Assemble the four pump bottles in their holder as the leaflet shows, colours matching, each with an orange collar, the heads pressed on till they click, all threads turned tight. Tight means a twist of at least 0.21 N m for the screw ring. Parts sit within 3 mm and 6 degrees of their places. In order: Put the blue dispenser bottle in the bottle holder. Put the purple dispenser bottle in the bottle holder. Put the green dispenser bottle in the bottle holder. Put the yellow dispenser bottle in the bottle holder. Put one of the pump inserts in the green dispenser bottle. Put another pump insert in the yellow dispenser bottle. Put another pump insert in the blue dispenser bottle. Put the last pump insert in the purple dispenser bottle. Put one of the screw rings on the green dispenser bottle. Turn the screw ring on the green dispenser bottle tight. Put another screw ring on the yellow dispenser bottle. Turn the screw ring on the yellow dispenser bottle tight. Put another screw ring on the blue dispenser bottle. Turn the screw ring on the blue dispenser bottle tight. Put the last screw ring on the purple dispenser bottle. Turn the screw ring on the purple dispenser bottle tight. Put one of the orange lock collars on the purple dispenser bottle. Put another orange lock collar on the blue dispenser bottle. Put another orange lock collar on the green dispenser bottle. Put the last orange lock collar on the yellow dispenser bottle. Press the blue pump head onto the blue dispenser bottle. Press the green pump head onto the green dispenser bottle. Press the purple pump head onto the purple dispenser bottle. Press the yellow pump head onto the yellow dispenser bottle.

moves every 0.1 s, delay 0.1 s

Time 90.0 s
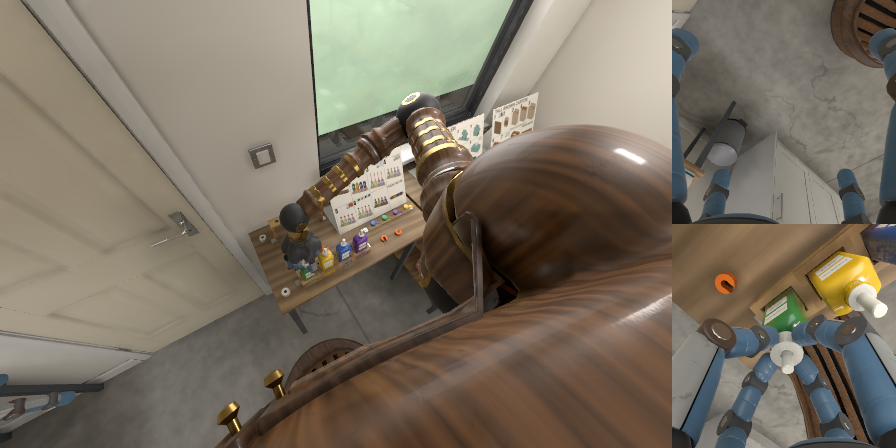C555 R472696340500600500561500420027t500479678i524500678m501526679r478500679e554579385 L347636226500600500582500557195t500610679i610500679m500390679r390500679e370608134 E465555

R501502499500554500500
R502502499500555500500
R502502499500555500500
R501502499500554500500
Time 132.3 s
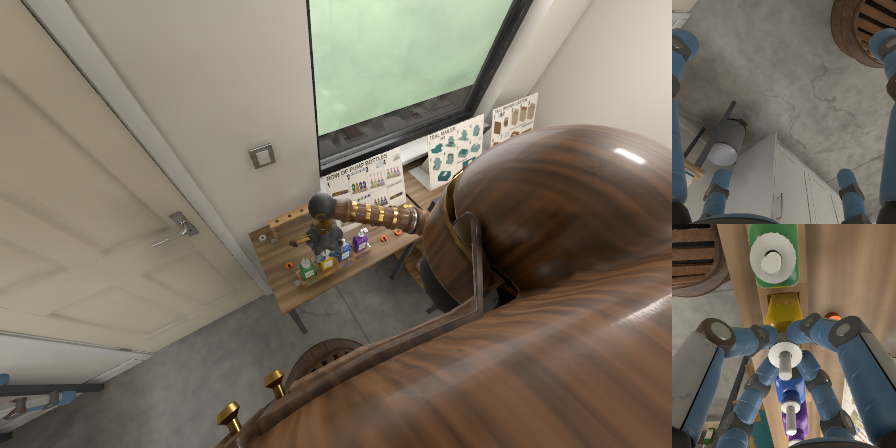C555 R490698351500600499537501593026t500478679i523494679m507524679r478505678e594641340 L347637226500600500582500557195t500610679i610500679m500390679r390500679e370608134 E465555

Rt500499500i501501500
Rt500498500i502501500m499502500r498500500
R502500500500500500500i502501500m499502500r498499500
R502498500t500494500i505502500m498506500r494499500e500496505
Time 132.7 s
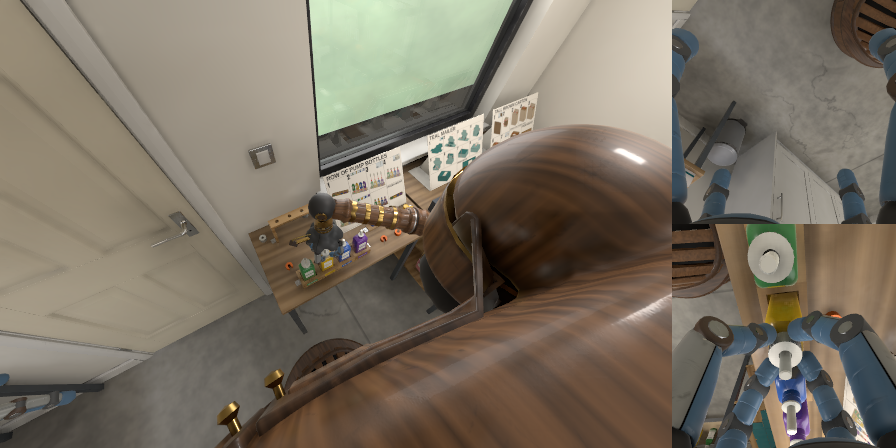C555 R491698351500600499538501593030t500476679i525494679m507525679r476506678e593641340 L347637226500600500582500557195t500610679i610500679m500390679r390500679e370608134 E465555

R501489500t500489500i510504500m496510500r489497501e501486514
R501478500501499500500t500485500i514504500m496514500r484496501e501476524
R500472500501497500500t500488499i513503500m496512500r487497500e500466532
R497471500500496500500i509502500r492498500e496468531
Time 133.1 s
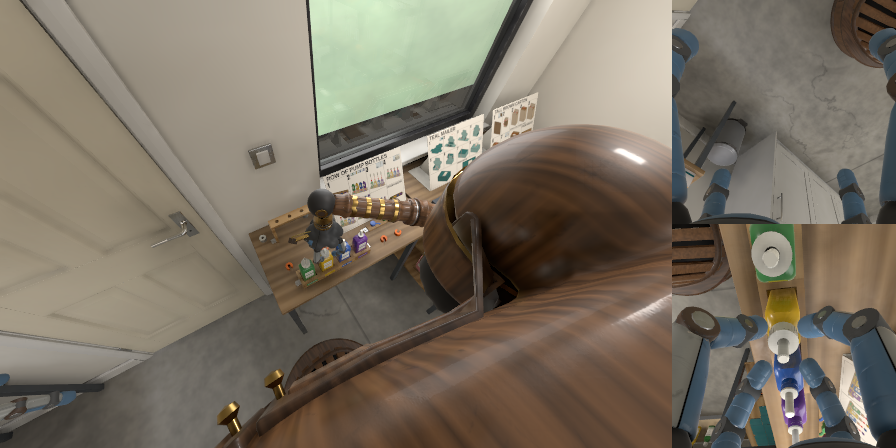C555 R491692351500600500536500593056t500462679i536498679m502537679r463502679e594635345 L347637226500600500582500557195t500610679i610500679m500390679r390500679e370608134 E465555

R486475505500495500500t500497500e484474531
R472482511500492500500e470472537
R457489517500488500500e456474539
R448495521501484500500e447482533
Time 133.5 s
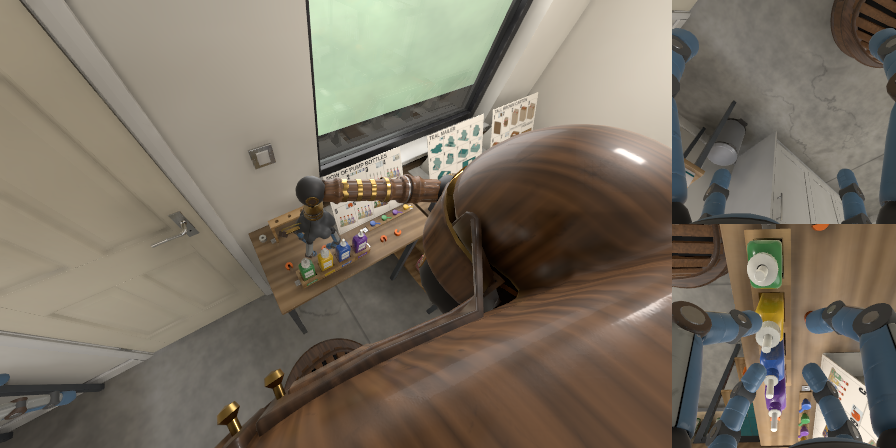C555 R481682355500600501527499596065t500457679i543500679m500542679r458501679e587622360 L347637226500600500582500557195t500610679i610500679m500390679r390500679e370609134 E465555

R445499522502480500500e445486526
R445502522503476501500e445484522
R446505522503473501500e446482519
R446507522504471500500e446481516
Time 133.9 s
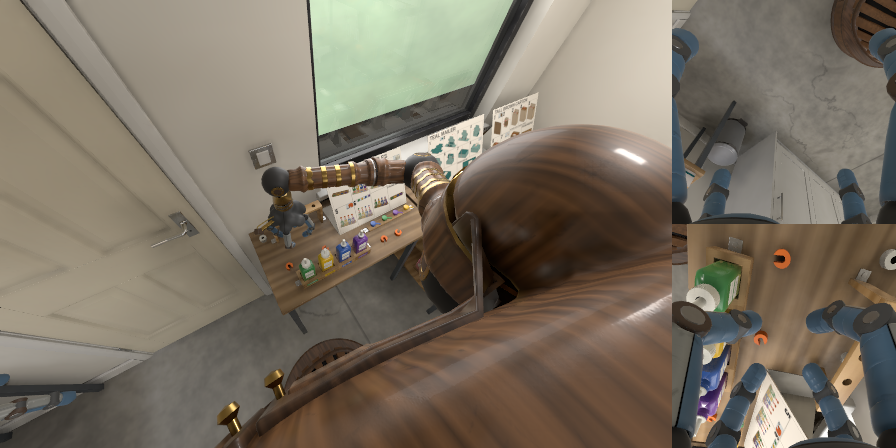C555 R457683365501600503494497600066t500457679i543500679m500542679r458501679e564614373 L347637226500600500582500557195t500610679i610500679m500390679r390500679e371608134 E465555

R446509523504469500500e446490508
R447512523504469499500e447495502
R448516523504471499500e447493500
R450519523504473499500e448491498
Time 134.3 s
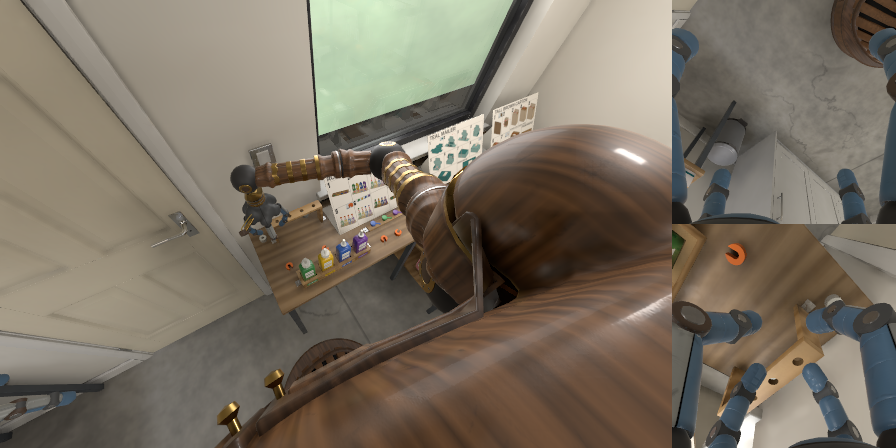C555 R433687375501600508451494587066t500457679i543500679m500543679r458501679e539608378 L347637226500600500582500557195t500610679i610500679m500390679r390500679e371608133 E465555

R457525521503477499500e453497494
R465530519503482500500e461503490
R480534514503487500500e475509489
R495536509502490500500e487514490
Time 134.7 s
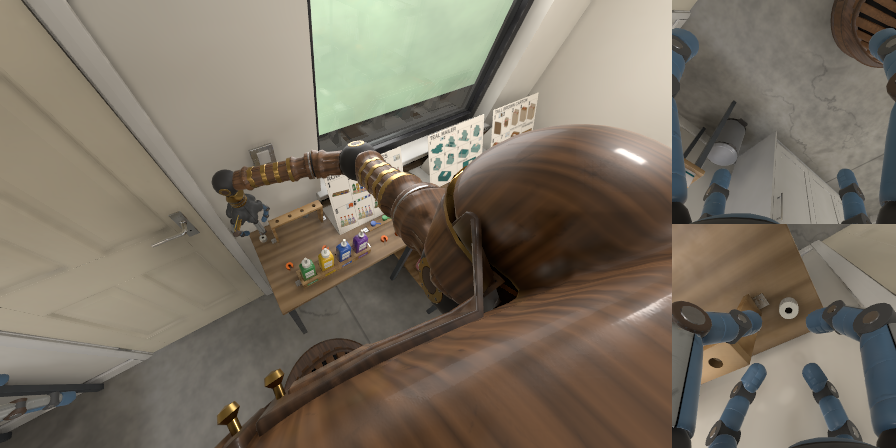C555 R415699384501599511426493567066t500457679i543500679m500543679r458501679e518606375 L348637226500600500582500557195t500610679i610500679m500390679r390500679e371609133 E465555

R502539506502492501500e494517491
R503539505502493501500e494516491
R504535504501495500500
R504527504501496500500
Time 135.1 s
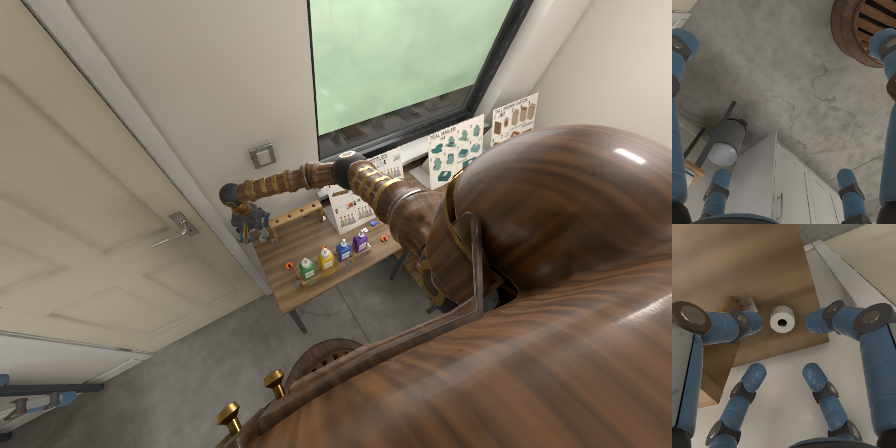C555 R413713386500599513419493559066t500457679i543500679m500543679r458501679e513612371 L348637226500600500582500557195t500610679i610500679m500390679r390500679e371608133 E465555

R503515502
hold
hold
R502499500
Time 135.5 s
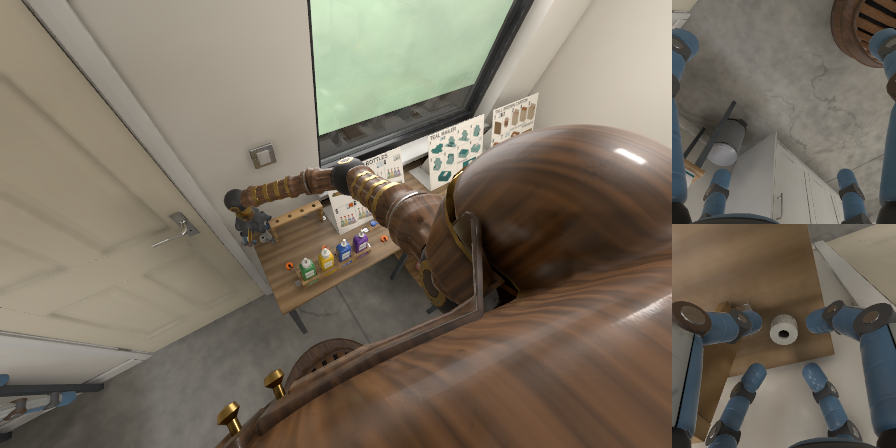C555 R414721387500599513417492556066t500457679i543500679m500543679r458501679e513615369 L348637226500600500582500557195t500610679i610500679m500390679r390500679e371608133 E465555

hold
hold
R501507500t500505500i495500500m500495500r505499500
R501514501500499500500
R501517501t500505500i495500500m500495500r505500500
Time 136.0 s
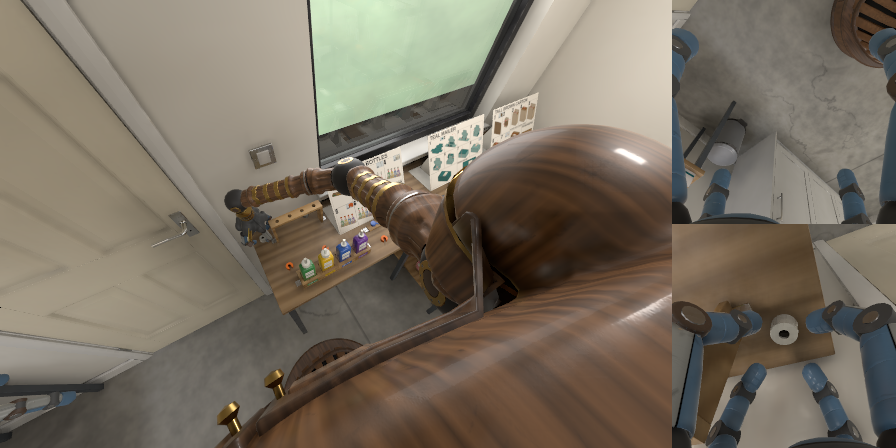C555 R414722387500599513417492556063t500458679i542500679m500542679r459500679e512616369 L348637226500600500582500557195t500610679i610500679m500390679r390500679e371608133 E465555

R501516502t500505500i494500500m500495500r505500500
R501513502500500500500t500505500i495500500m500495500r505500500
R501508501t500505500i494500500m500495500r505500500e493501496
R502504500t500505500i494500500m500495500r505500500
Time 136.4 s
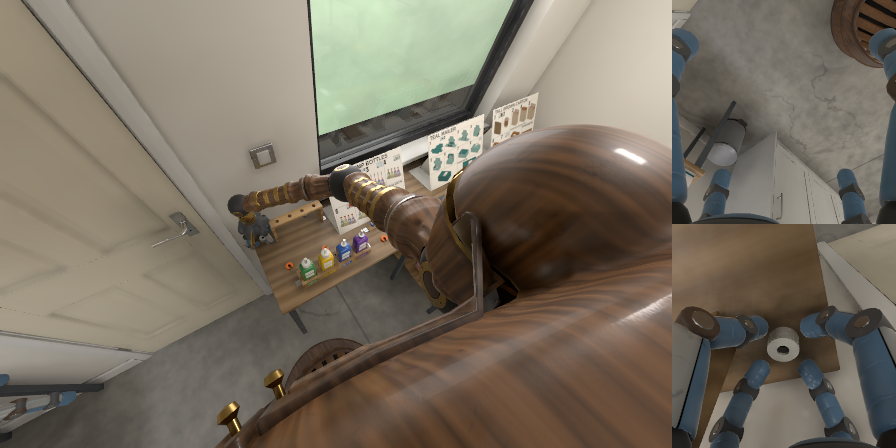C555 R414729388500599513417493555050t500466679i535500679m500535679r465500679e510619366 L348637226500600500582500557195t500610679i610500679m500390679r390500679e371608133 E465555

Rt500505500i495500500m500495500r505500500
Rt500505500i496500500m500495500r505500500
Rt500505500i496500500m500494500r506500500
Rt500505500i496500501m500494500r506500500
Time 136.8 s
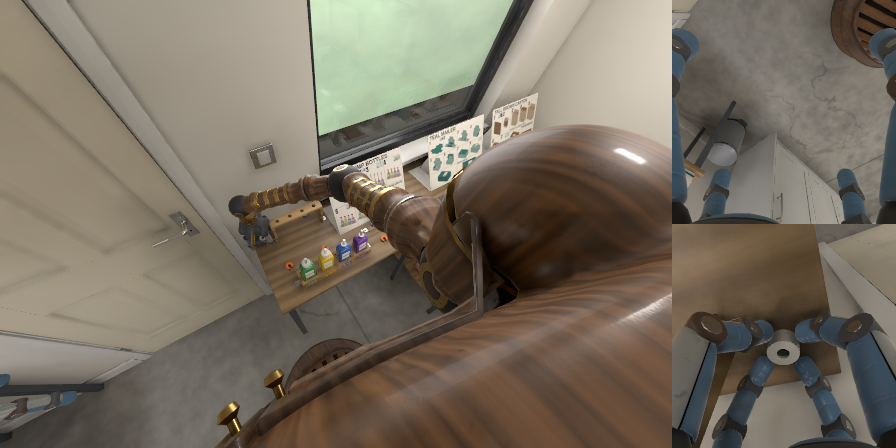C555 R414730388500599513417493555037t500472679i528500678m500529679r471500679e509619366 L348637226500600500582500557195t500610679i610500679m500390679r390500679e371609134 E465555

Rt500505500i496500501m500494500r506500500
Rt500499500i496500500m500499499r503500499
Rt500502498i497500498m500495497r505500497
Rt500506497i493500496m500490495r510500495
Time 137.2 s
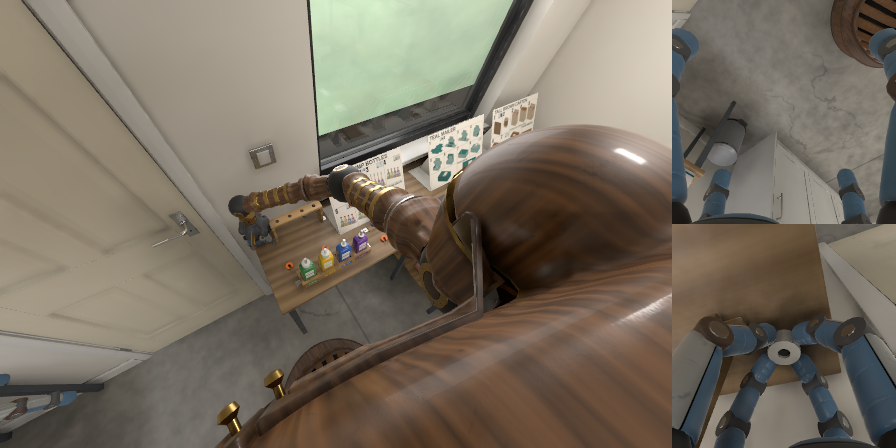C555 R414730388500599513417493555030t500476679i525500679m500525680r475500680e509619366 L348637226500600500582500557195t500610679i610500679m500390679r390500679e371609134 E465555

Rt500509496i490501494m500487494r513500493
Rr512500494
Ri490501495
R501498500m499488495
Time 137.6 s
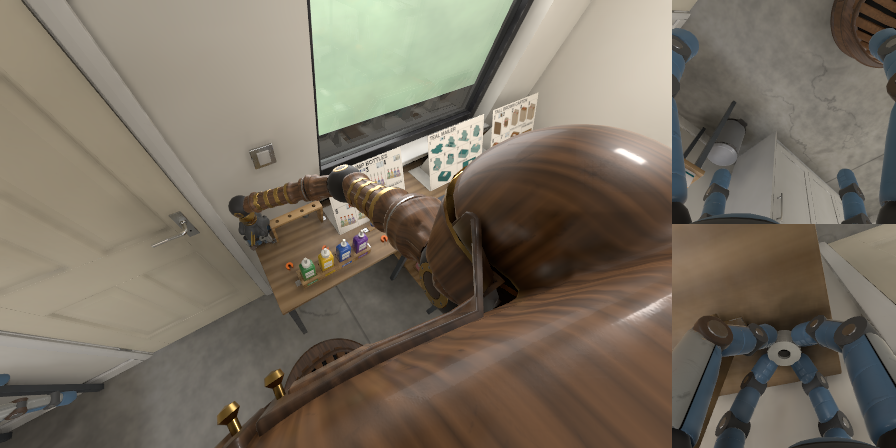C555 R414730388500599513417493555027t500477678i524500678m501524679r477500679e509619366 L348637226500600500582500557195t500610679i610500679m500390679r390500679e371608134 E465555

R501487499500498500500
R501472497500496500500
R501456494499490499500e507479514
R503446492499483498500e507470518
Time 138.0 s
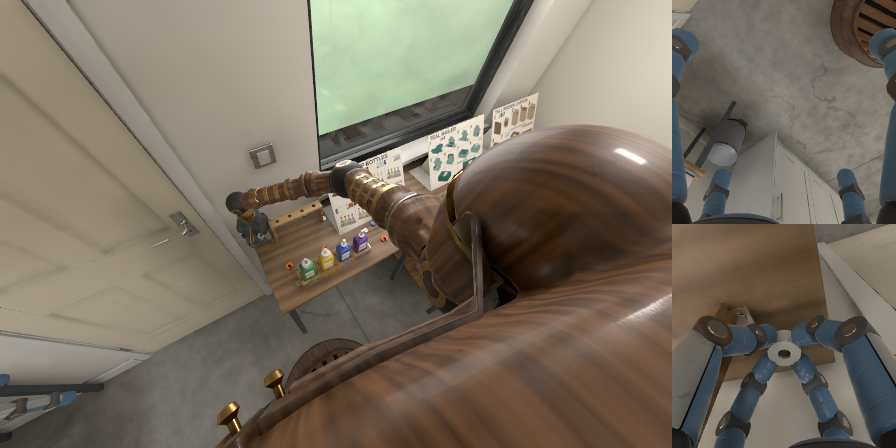C555 R414722387500599513414493551027t500477678i524500678m501524679r477500679e511617368 L348637226500600500582500557195t500610679i610500679m500390679r390500679e371608133 E465555

R507441492498476497500e510466519
R514441490497470496500e515464519
R525447489497463495500e523464519
R535455488497458495500e530467517
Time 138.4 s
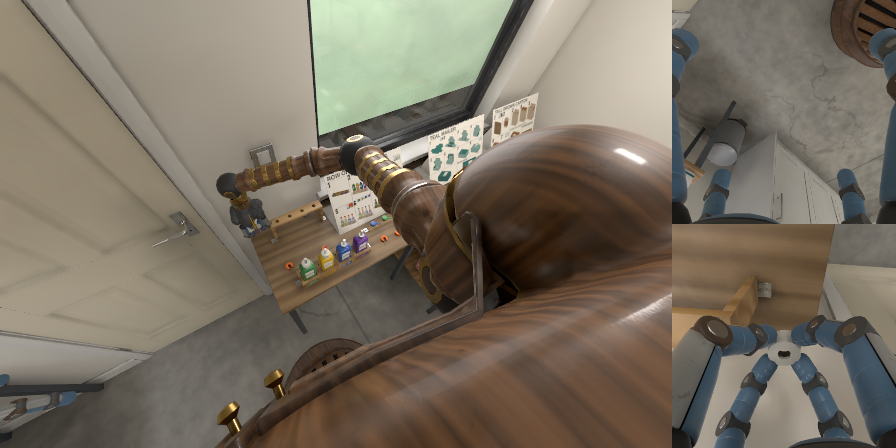C555 R417700384499599511402497521027t500477678i524500678m501524679r477500679e518602377 L348637226500600500582500557195t500610679i610500679m500390679r390500679e371608133 E465555

R540464488497456495500e532471514
R540472489496455495500r511498494e532473511
R540479490496454496500e532475509
R539483491496454496500e532476507
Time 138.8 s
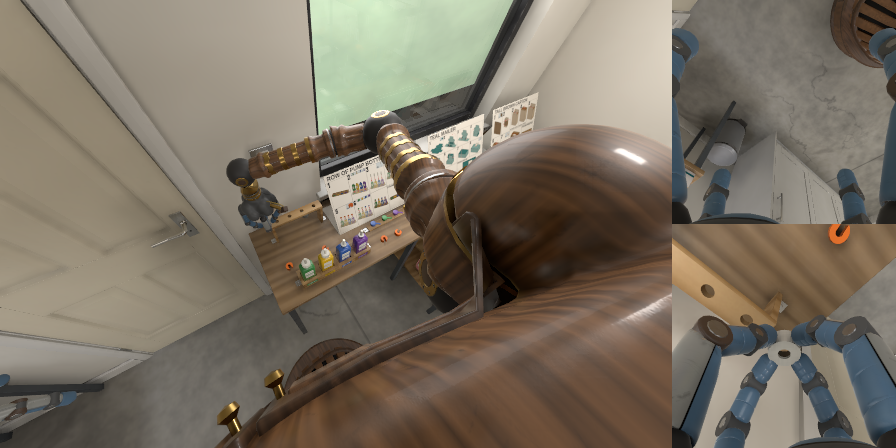C555 R434683378499600507414503449027t500477678i524500678m501524679r477500678e533589383 L347637226500600500582500557195t500610679i610500679m500390679r390500679e371609133 E465555

R539486492496455497500e529481504
R539488492496455497500e532480503
R541490491497454498500e531482501
R541491491497454498500e532481500
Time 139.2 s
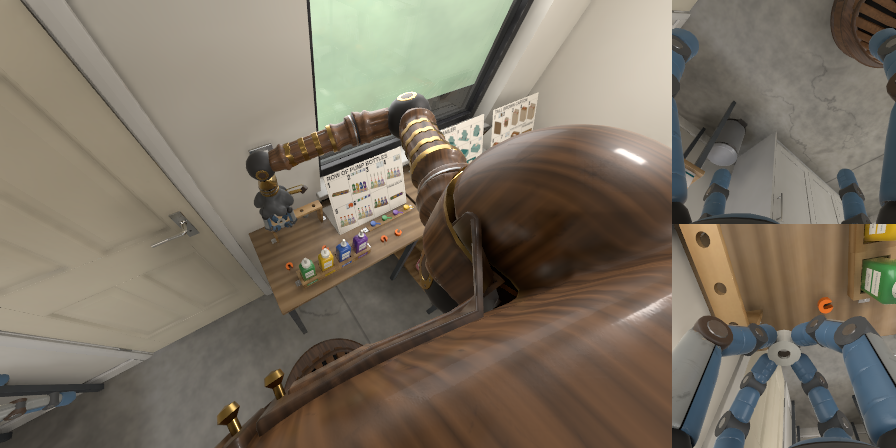C555 R450677374500600503466502406027t500477678i524500678m500524679r477500678e548579385 L347637226500600500582500557195t500610679i610500679m500390679r390500679e371608133 E465555

R543492491497455499500e535482498
R545494491496456499500e536485496
R549495491496456500500e540485493
R552497490497457500500e542483491
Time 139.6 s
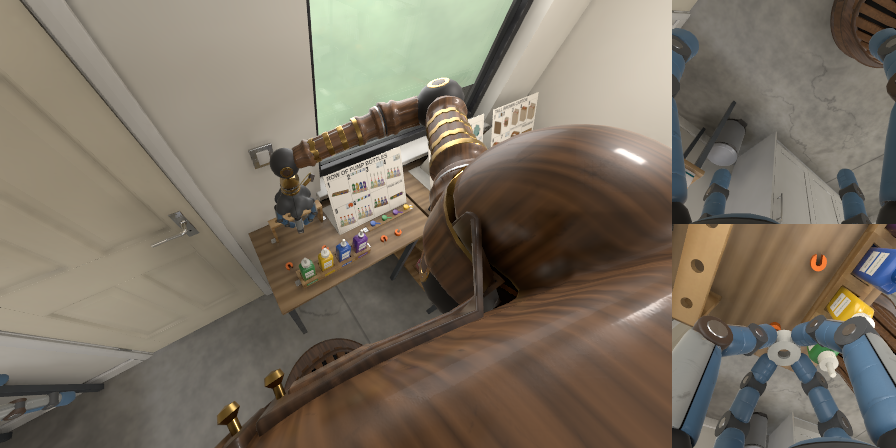C555 R469674370501600498534498406027t500477678i524500678m500524679r477500678e564571384 L347637226500600500582500557195t500610679i610500679m500390679r390500679e371609133 E465555

R556499489497460501500e546482488
R560502488497464501500r510499495
R560507488497470501500
R556512489498477501500
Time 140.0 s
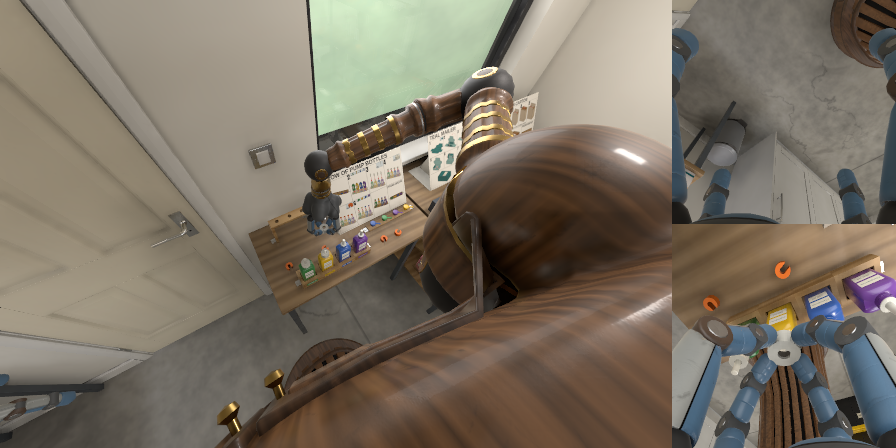C555 R490674365501600496577497436027t500477678i524500678m500524679r477500678e585563378 L347637226500600500582500557195t500610679i610500679m500390679r390500679e370608133 E465555

R541516492499484500500
R525517495499490500500
R511512498499495500500
hold
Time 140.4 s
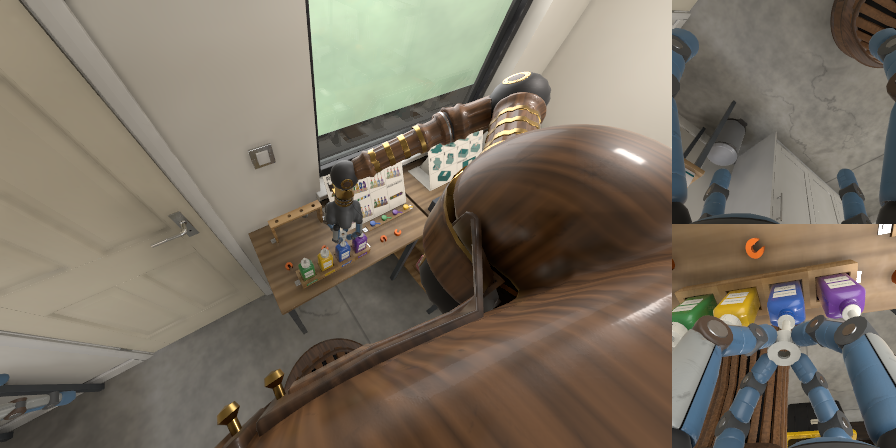C555 R508682362501600494591497460027t500477678i524500678m500524679r477500678e599563371 L347637226500600500582500557195t500610679i610500679m500390679r390500679e370608134 E465555

hold
R501499499
R502499499500500499500
R501501499500494499500
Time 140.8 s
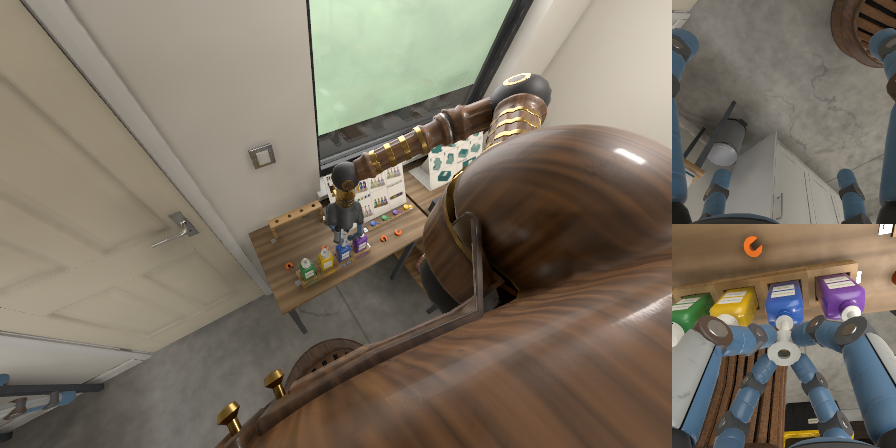C555 R509682362501600493592496460027t500477678i524500678m500524679r477500678e600563371 L347637226500600500582500557195t500610679i610500679m500390679r390500679e370608134 E465555

R500503499499488499500
R500504499498485499500
R501505499498484499500
R501508498499487500500
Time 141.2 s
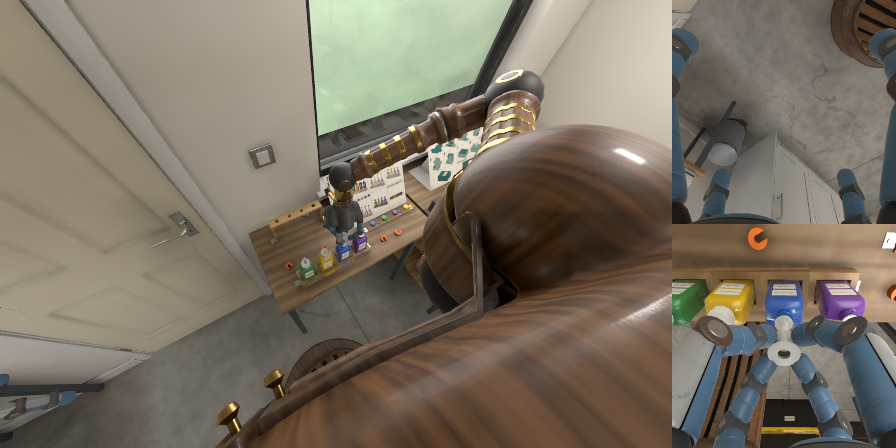C555 R508683362504600492597494477027t500477678i524500678m500524679r477500678e597563373 L347637226500600500582500557195t500610679i610500679m500390679r390500679e370608134 E465555

R501512498499491500500
R501515499
R501516500500499500500
R501515499
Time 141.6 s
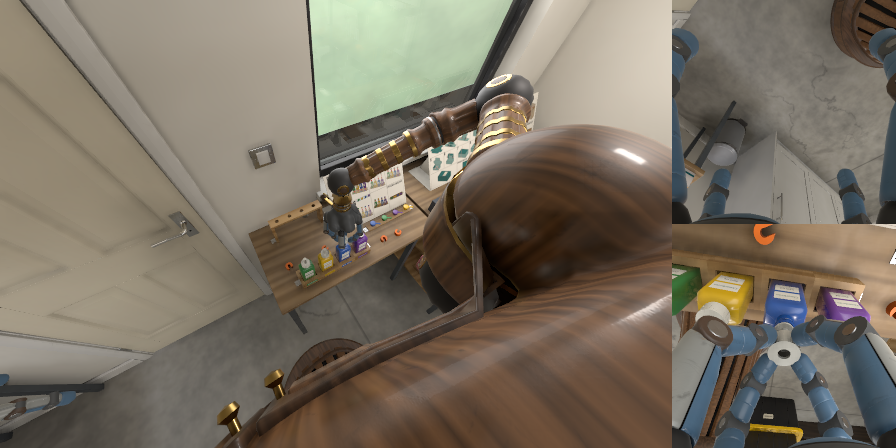C555 R509688361505599491599494488027t500477678i524500678m500524679r477500678e594565374 L347637226500600500582500557195t500610679i610500679m500390679r390500679e370608134 E465555

R501514500
R501512499e495507502
R501509499
R501505500
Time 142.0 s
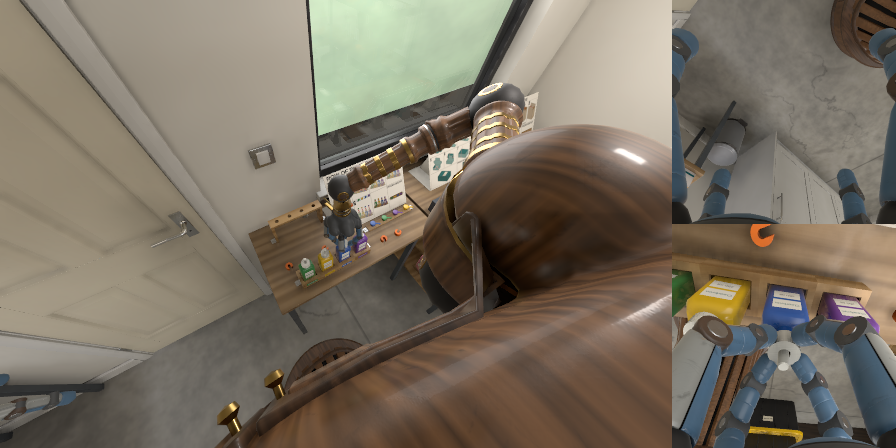C555 R509695361506599491599493489027t500477678i524500678m500524679r477500678e593570375 L347637226500600500582500557195t500610679i610500679m500390679r390500679e370609134 E465555

hold
hold
hold
R502501498505500503500t500505497i493500497m500492496r507499497
R502500498509500505500t500502499i498500499m500497499r502500499
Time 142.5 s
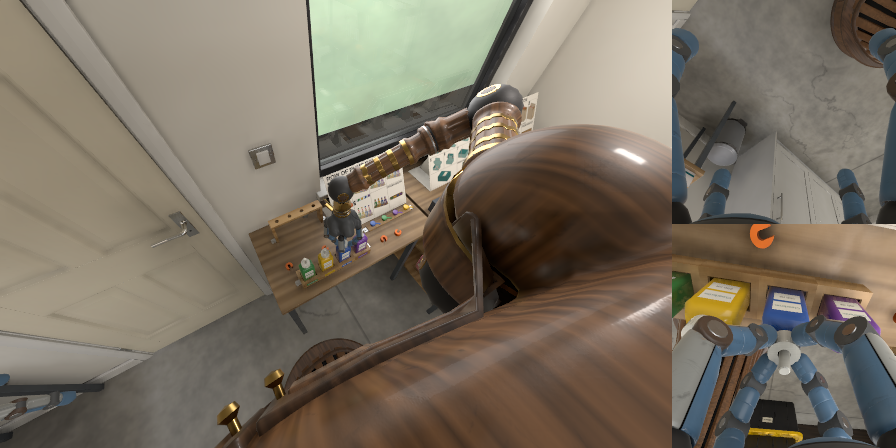C555 R509696361505599491599494489027t500477678i524500678m500524679r477500678e593570375 L347637226500600500582500557195t500610679i610500679m500390679r390500679e370609134 E465555

R502500497507500504500t500499500i501500500m500501500r499500500
Rt500499500i501500500m500502500r498500500
Rt500498500i501500500m500502500r498500500
Rt500498500i502500500m500503500r497500500
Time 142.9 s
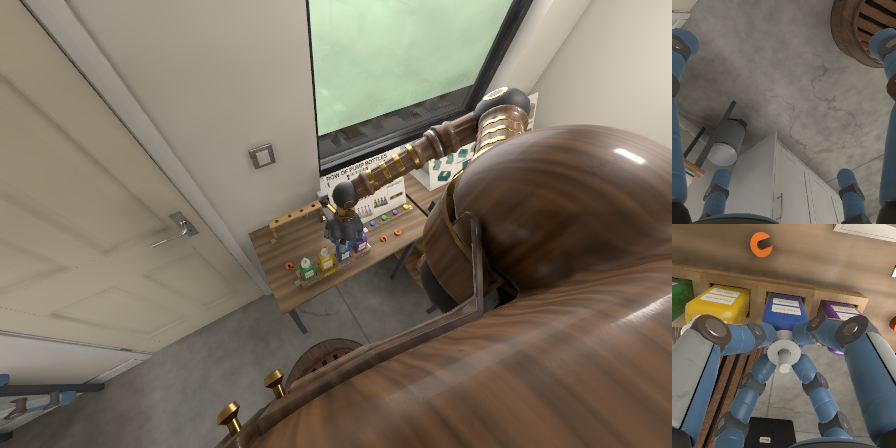C555 R509696361500600500599500488030t500475679i526499678m501525679r475499678e596571373 L347637226500600500582500557195t500610679i610500679m500390679r390500679e370609134 E465555

Rt500496500i504500500m500504500r496500500
hold
Rt500504500i496501500m499495500r504501500
R501499500t500505500i496501500m499495500r504501500
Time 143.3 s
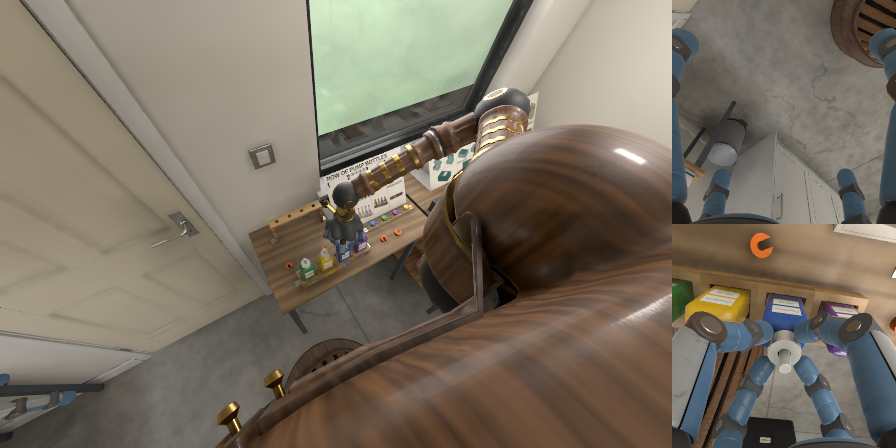C555 R509696361501600500599500488038t500471679i529499678m501529679r471499678e596571373 L347637226500600500582500557195t500610679i610500679m500390679r390500679e370608134 E465555

R501499500500502500500t500505500i496500500m500495500r504501500
R500500500500508500500t500501500i496500500m500494500r504500500
R500500500500518500500t500499500i501500500m500499499r504500500
R501500500500534500500t500501500i499500500m500497499r501500500
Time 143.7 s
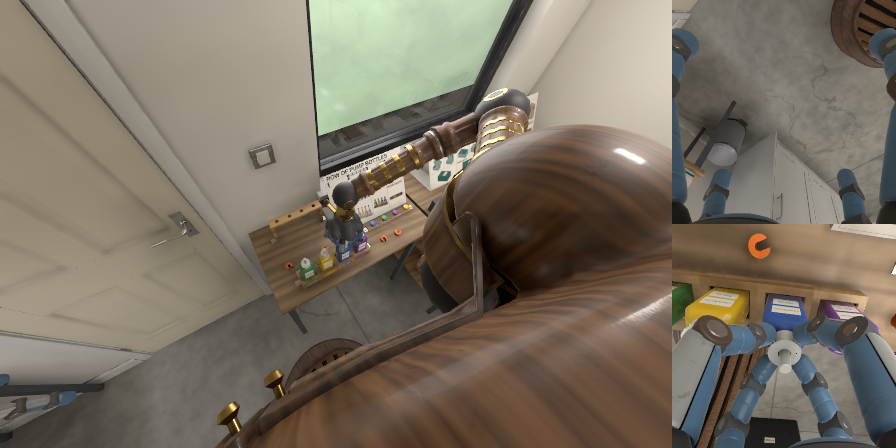C555 R509696361501600500599499485030t500475679i526500679m500525680r475500679e597572373 L347637226500600500582500557195t500610679i610500679m500390679r390500679e370608134 E465555

R501500499500547500500t500505498i494500498m499494497r504500498
R501500499500551500500t500509496i489500495m499490495r508499495
R501500500500552500500t500510495i487501493m499488494r511499494
R501500500501552500500i488501494e514538481
